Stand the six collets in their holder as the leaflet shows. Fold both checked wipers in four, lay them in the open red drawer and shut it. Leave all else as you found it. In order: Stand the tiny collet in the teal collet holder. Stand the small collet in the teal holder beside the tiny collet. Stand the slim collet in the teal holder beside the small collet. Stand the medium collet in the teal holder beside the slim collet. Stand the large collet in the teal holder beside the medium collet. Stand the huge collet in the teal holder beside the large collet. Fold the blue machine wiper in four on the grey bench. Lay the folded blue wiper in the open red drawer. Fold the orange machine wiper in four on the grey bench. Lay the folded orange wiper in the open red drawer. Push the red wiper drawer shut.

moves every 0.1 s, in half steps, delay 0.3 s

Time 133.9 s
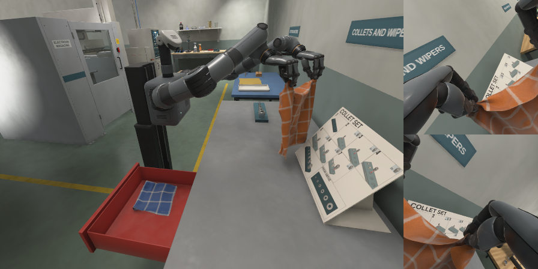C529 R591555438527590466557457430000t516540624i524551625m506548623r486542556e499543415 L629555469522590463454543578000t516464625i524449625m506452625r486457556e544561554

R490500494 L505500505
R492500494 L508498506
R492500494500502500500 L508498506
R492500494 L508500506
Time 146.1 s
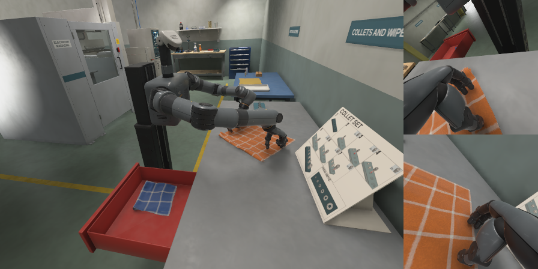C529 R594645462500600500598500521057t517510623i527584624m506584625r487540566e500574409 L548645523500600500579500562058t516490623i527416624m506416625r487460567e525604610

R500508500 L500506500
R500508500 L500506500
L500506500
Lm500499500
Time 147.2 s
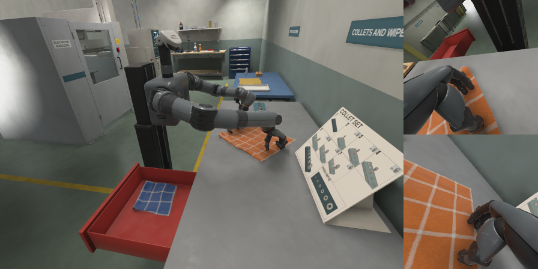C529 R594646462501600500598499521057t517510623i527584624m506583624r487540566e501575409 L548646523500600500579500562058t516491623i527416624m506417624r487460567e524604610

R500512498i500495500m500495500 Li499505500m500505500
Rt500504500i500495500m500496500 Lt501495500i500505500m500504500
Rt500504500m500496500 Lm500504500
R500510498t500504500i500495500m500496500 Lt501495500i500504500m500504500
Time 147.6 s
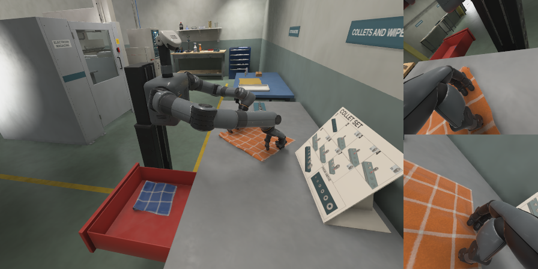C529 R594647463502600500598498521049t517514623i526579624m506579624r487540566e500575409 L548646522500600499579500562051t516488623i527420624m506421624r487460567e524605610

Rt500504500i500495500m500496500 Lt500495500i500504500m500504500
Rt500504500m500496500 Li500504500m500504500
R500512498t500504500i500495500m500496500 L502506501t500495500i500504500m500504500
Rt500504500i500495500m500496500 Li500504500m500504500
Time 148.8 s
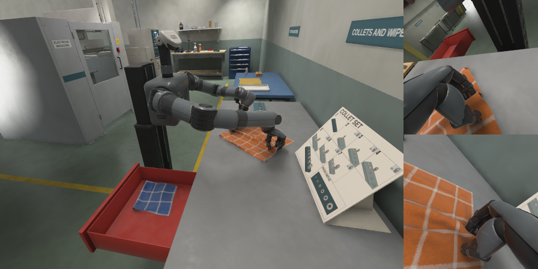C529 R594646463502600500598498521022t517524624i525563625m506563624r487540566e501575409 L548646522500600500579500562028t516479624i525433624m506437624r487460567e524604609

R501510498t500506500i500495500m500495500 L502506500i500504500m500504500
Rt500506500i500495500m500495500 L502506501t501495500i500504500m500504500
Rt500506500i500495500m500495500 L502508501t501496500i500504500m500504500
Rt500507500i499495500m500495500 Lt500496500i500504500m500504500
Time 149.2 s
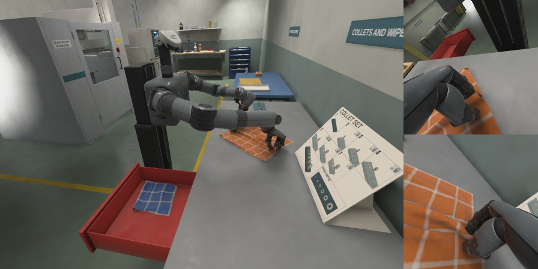C529 R594646463501600500598499521013t516528624i524558625m506557624r487540566e501575409 L548646522500600500579500562018t516474623i525437624m506441624r487460567e524604609

Rt500507499i499494499m500495500 Lt500495500i500504500m500504500
Rt501508499i500495499m500496500 Li500504500m500505500
Rt501505499m500499500 Lt501494500i500504500m500505500
Rt502518494i499492497m500494496r500500499 Lt501494500i500504500m500505500
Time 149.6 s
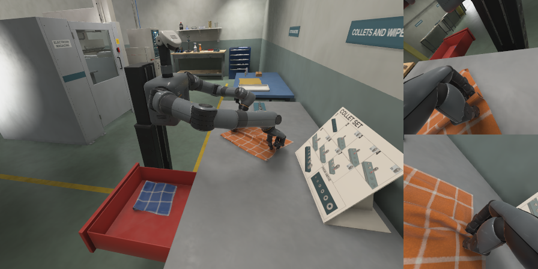C529 R594646463501600500598499521000t516535624i524552625m506550625r487540566e501575409 L548646522500600500579500562009t516470623i524443624m506447624r487460567e524604610

Rt504532486i499485493m500487492r500500497 Lt501493500i500504500
Rt506541478i498479490m500482488 Lt500492499i500504500
Rr500500497 Lt500491499i500504500
Rr500500497 L500508498t501491499i500504499
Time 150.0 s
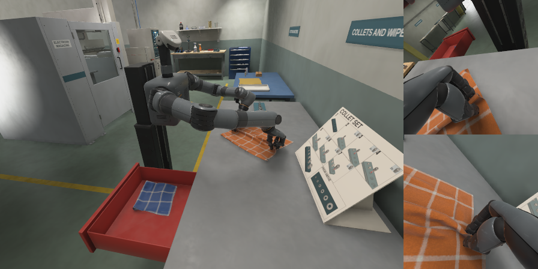C529 R594646463501600500598499521000t516536624i524550625m506549624r487540565e501575409 L548646523501600500579500562001t516468624i524448624m506452625r487460567e524604610

Rt507541478i498480490m500482489r500500497 Lt501490499
Rr500500497 L500508498t501488497i500504499m500504498r500500499
Rr500500497 Lt503473489i499512495m500511493r500500497
Rm500481488 Lt506460480i498520491m500518489
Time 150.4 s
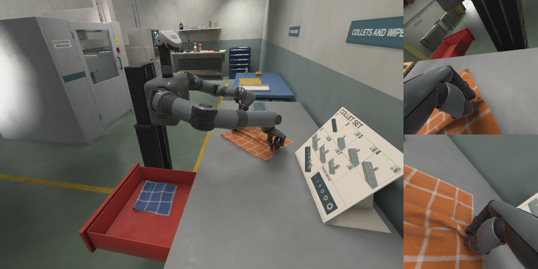C529 R594646463501600500598499521000t516537624i524549624m506548624r487541561e501575409 L548646523501600500578500562000t516466625i524450625m506452625r487460567e524604610

R499510496r500501498 Lt507457476i498522489m500519487r500500497
L500506500r500500497
Rr500501499 Lt507458477r500500497
Rr500501499 Lr500500497
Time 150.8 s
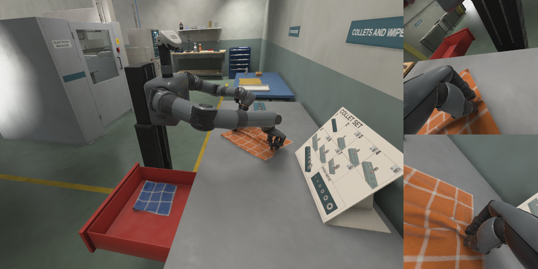C529 R594646463501600500598499521000t516536624i524549624m506548624r487541558e501575409 L548646523500600500579500562000t516463625i524451624m506452625r487460564e524604610

Rr500501499 Lr500500497
hold
Lr500499498
Lr500499498
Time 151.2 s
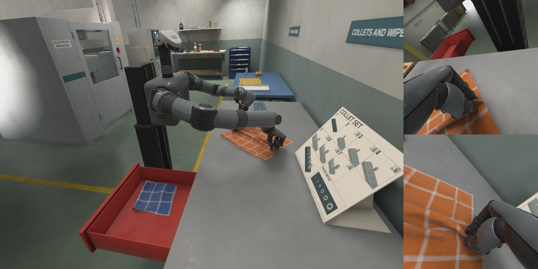C529 R594646463501600500598499521000t516537624i524549624m506548624r486542557e501575409 L548646523500600500579500562000t516463624i524451624m506452625r487460560e524604610

R500506498 L500500500
R500498498 L500494500r500499499
R499482496 L502478500
R500464498 L500460500r500499499
R500444500 L500444500
R500432500 L500432500
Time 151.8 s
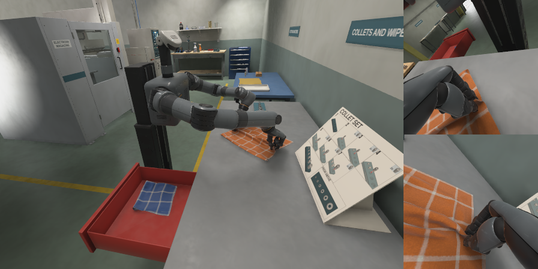C529 R594646463501600500598499521000t516536624i524549624m506548624r486543557e500574409 L548645523500600500579500562000t516463624i524451624m506452625r487458557e525604610

R500416500 L500418500
R500406500 L500408500
R500402500 L500402500
R500402502 L500402500
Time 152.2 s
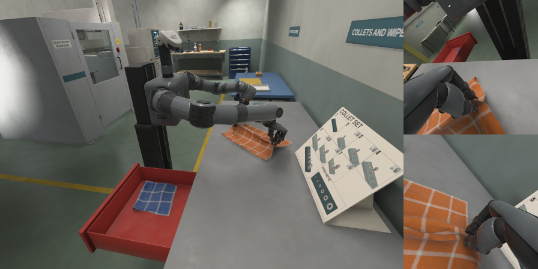C529 R594636462501600500598499521000t516536624i524549624m506548624r486543557e499570408 L548634523500600500579500562000t516463624i524451624m506452625r486457556e526600610

R500410500 L502410500e518460491
R500422500 L502422500
R500438500 L500438500
R500452500 L500452500
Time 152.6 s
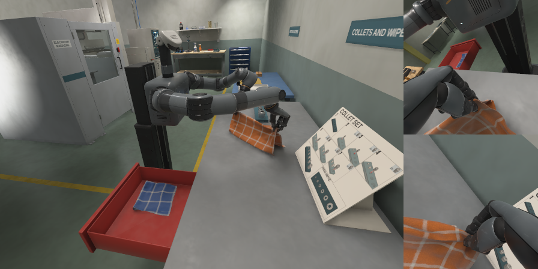C529 R594612463501600500598499521000t516537624i524549624m506548624r486543557e497561407 L548611523500600500579500562000t516463624i524451624m506452625r486457556e531591608

R500466500 L500468498
R500480500 L500480500
R500490500 L500490500
hold
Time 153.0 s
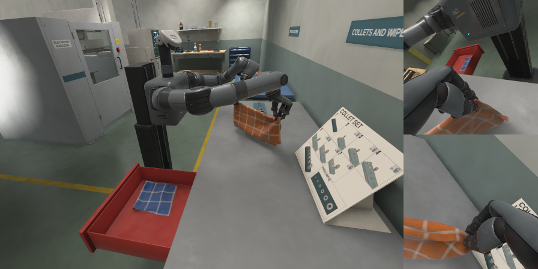C529 R594601463501600501598499521000t516537624i524549624m506548624r486543557e497557408 L548600523500600500579500562000t516463624i524451624m506452625r486457556e533587606

hold
hold
hold
hold
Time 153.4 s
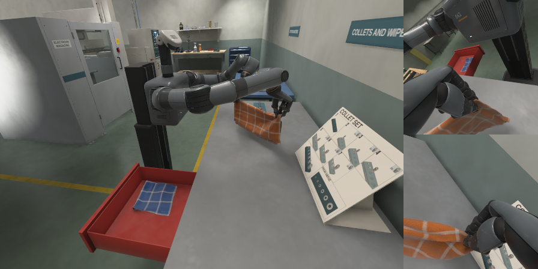C529 R594598462501600500598499521000t516537624i524549624m506548624r486543557e497556408 L548597523500600500579500562000t516463624i524451624m506452625r486457556e534586606

hold
hold
hold
hold
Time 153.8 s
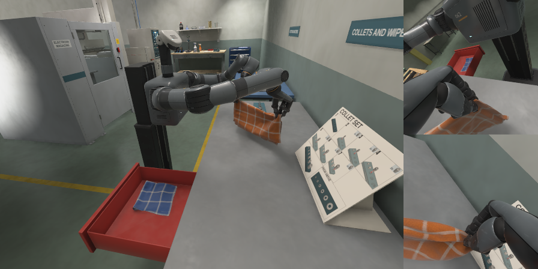C529 R594598462501600500598499521000t516537624i524549624m506548624r486543557e497556408 L548597523500600500579500562000t516463624i524451624m506452625r486457556e534586606

hold
hold
hold
hold
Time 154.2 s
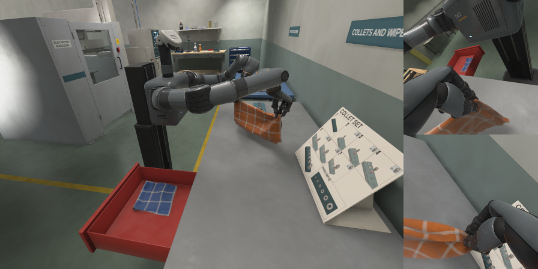C529 R594598462501600500598499521000t516537624i524549624m506548624r486543557e497556408 L548597523500600500579500562000t516463624i524451624m506452625r486457556e534586606

hold
hold
hold
hold
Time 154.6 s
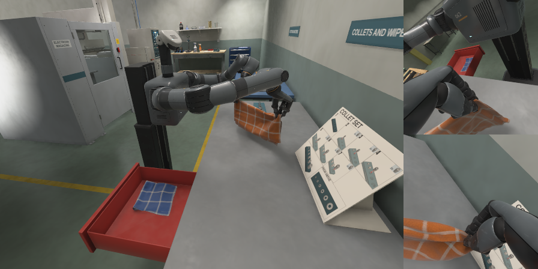C529 R594598462501600500598499521000t516537624i524549624m506548624r486543557e497556408 L548597523500600500579500562000t516463624i524451624m506452625r486457556e534586606

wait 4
R492500494 L492500494
R482500486500502500500 L484502487
R462502472500504500500 L469502475500502500500
R447504460500504500500 L452502465500504500500
R429506446500504502500 L437504454500506500500
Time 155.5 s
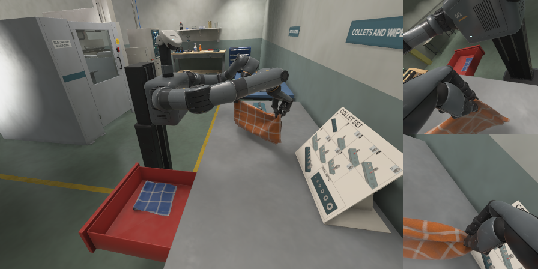C529 R594598462501600500598499521000t516537624i524549624m506548624r486543557e497556408 L548597522500600500579500562000t516463624i524451624m506452625r486457556e534586606

R418506436500506502500 L427506446498506500500
R411508434500506502500 L423508441498506500500
R409508434500506502500 L423508441500506500500e519498462
R411508434500506502500 L424506443500506500500e520498456
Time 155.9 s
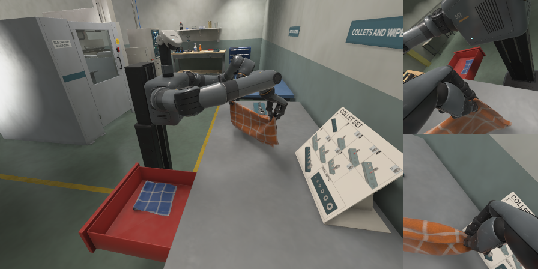C529 R581599452501600500598499517000t516536624i524549624m506548624r486543557e481555397 L537598514500600500581500559000t516463624i524451624m506452625r486457556e536588601

R416508437501506504500 L427508446498506500500
R436514450501506504500 L446516458498506500500
R463522468 L473524476
R512530499500502502500 L518528506499502502500
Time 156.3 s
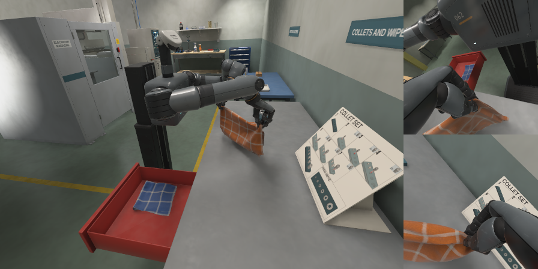C529 R564601440501600500599499513000t516536624i524549624m506548624r486543557e464554392 L523600502500600500583500556000t516463624i524451624m506452625r486457556e540587593

R552532528e563510503 L556532533
R573536543 L575536545
R573534545498500500500 L573536545500500500500
R561536538 L561536538
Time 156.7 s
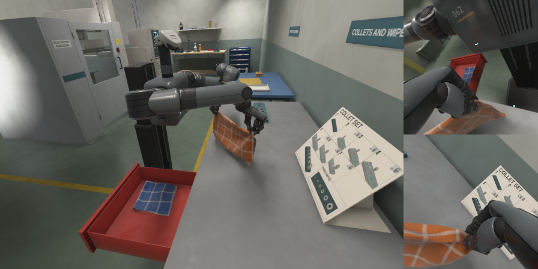C529 R556605433500600500599500510000t516536624i524549624m506548624r486543557e454553391 L516604497500600500585500553000t516463624i524451624m506452625r486457556e541590589

R552534532 L552538532
R549538531 L549540531
R551542530 L552542532
R551542530 L552544532
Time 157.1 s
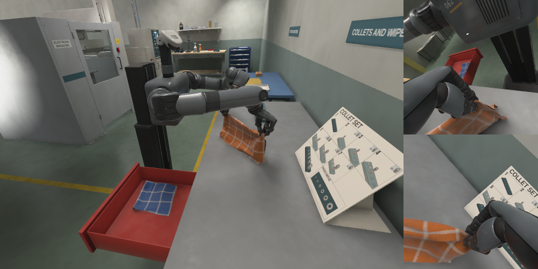C529 R571613442499600500599501510000t516537624i524549624m506548624r486543557e472557393 L531612506499600499585502553000t516463624i524451624m506452625r486457556e536593597

R551542530 L549544531
R549540531 L549542529
R549540531499500496500 L549542531
R551540530 L549542531
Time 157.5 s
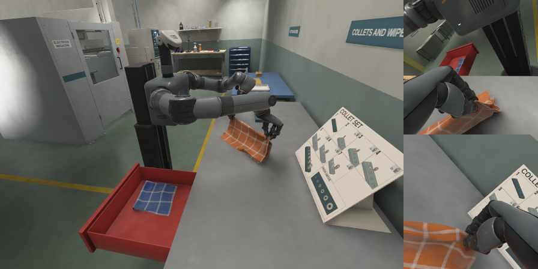C529 R582621449499600501599501510000t516537624i524549624m506548624r486543557e485562398 L542621513499600499585502553000t516463624i524451624m506452625r486457556e533596602

R551542530 L549544531
R549542531 L549542531501500498500
R549542531 L549542531
R549540529 L547540529
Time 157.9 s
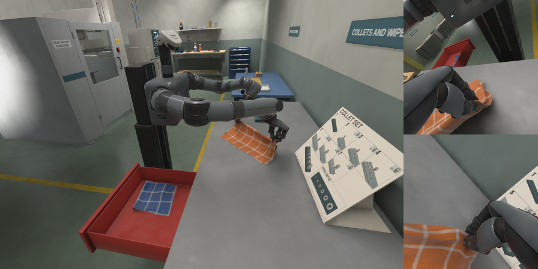C529 R593630455500600500599500510000t516537624i524549624m506548624r486543557e496567405 L553630520499600499585502553000t516463624i524451624m506452625r486457556e532598603

R544536528i498479489 L544538528e503500495
R534528520 L535530522
R522518513i498480490m500482489 L522518513i498520490
Rt504530486i499489495m500491493r500499502 L507506504t505470486i499510495m500510493r500501502
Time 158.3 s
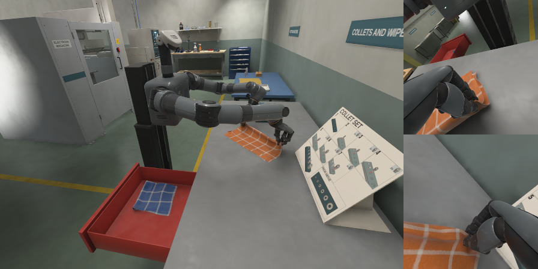C529 R605641463499600501599501510000t516537624i524549624m506548624r486543557e507575417 L565640527499600499585501553000t516463624i524451624m506452625r486457556e531599603

R500500502t502506496i501507500m500508498r500498506 Lt502494496i501492501m500492498r500501505
Rt501489499i502519500m500518500r500499506 Lt501512499i502482500m500483499r500500507
Rt501484500i502519500m500521501r500499506 L500500500t501516500i502481501m500479501r500500507
Rt500484502i501516500m500516502r500499505 Li501485499r500501505
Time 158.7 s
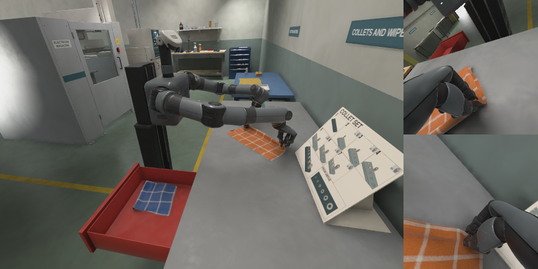C529 R609644465500600500599500510000t516537624i524550625m506549624r487542558e509577420 L569644529499600499585501553000t516462624i524450625m506451624r487458557e531599602

Rt500493501i501506500m500506501 Lt500507501i501494500m500493501r500502503
Rt500499500i500501500r500500502 Lt500502500m500499500r500501502
R500498500t500499500i500501500m500501500 L500498500t500501500
R502490501 L500490502t500501500i500499500m500499500
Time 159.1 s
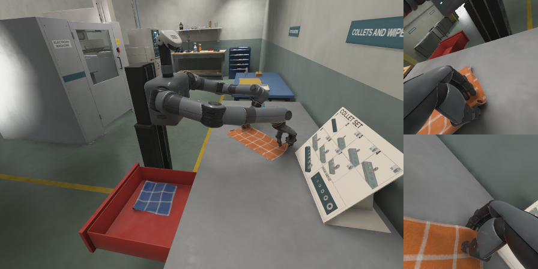C529 R609644465500600500599500510029t517525623i526569625m506570624r487540565e509577420 L569644529499600500585501553028t517475623i526431625m506430625r487459565e531599602

R502476501 L502478501
R501456504500502500500 L508456500500496500500
R494444508500506500500t500497500i500502500m500502500 L514442497500490502500t500502500i500498500m500498500
R478452512500514500500t500492500i501507500m500508500 L517452485500480502500t500508500i501493500m500493500
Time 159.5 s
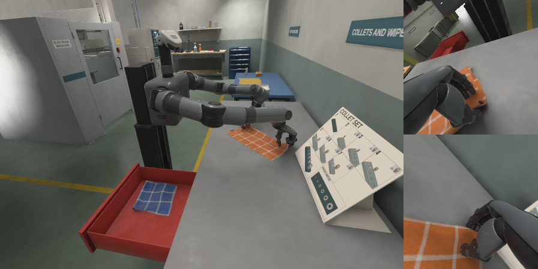C529 R609643465500600500600500510033t517522624i526572625m506572625r487540567e510576420 L569643529500600500585501553032t517477624i526429625m506429625r487460567e532599603

R462470514502522500500t500488500i501511500m500512500 L518468473500470502500t500512500i501488500m500488500
R454484514502524500500i501509500 L520484466501464504500
R452490512502524500500 L520490466501462504500
R450492515502526500500 L518494466500462502500
